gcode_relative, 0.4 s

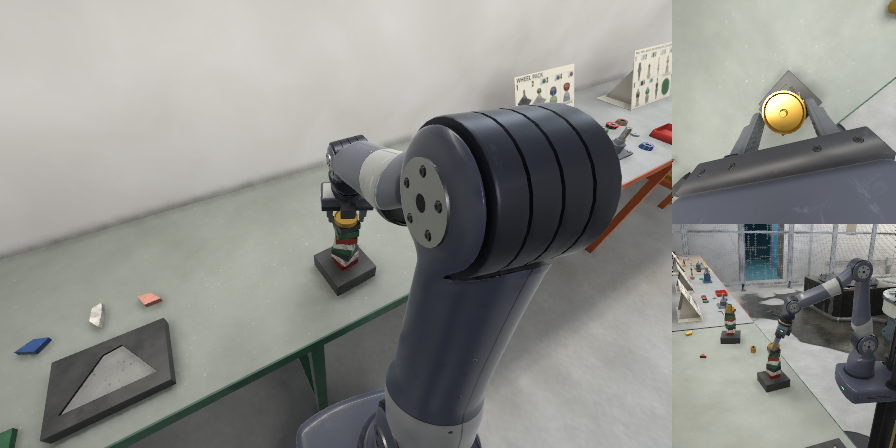R 510 -21 221, 34 -9 -94, -24 -97 1, 62. Base. Camera 19 133 705, 69 -18 -70, -25 -97 0

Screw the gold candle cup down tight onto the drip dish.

G91 G1 X-1.1 Y0.2 Z3.7 A0.0 B0.0 C0.0 S75.2
